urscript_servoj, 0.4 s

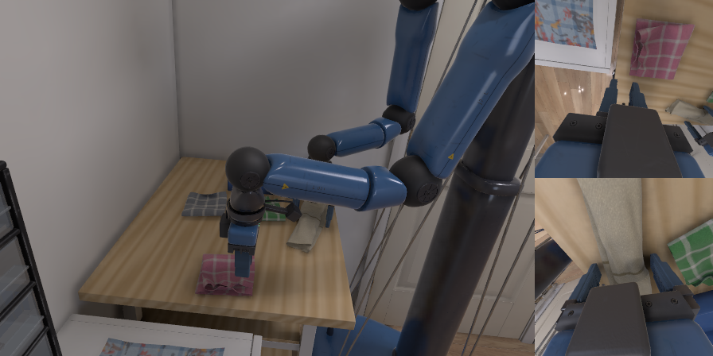R joints -34 -12 101 0 -88 -37, 308 -61 21, 0 0 -100, 95 -32 0, 90. L joints 10 11 92 5 -103 -14, 495 270 111, 0 -9 -100, -9 -99 9, 24. Torso joints 838. Base. Camera 480 828 583, -3 -90 -44, -100 0 6
servoj([-0.5980, -0.2145, 1.7595, -0.0032, -1.5446, -0.6435]) # right
rq_move(10) # right
servoj([0.1770, 0.1846, 1.6030, 0.0918, -1.8010, -0.2495]) # left
rq_move(189) # left
set_torso([0.838])
set_base([0.000, 0.000, 0.0000])

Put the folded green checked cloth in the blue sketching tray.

servoj([-0.5976, -0.2116, 1.7363, -0.0032, -1.5224, -0.6439]) # right
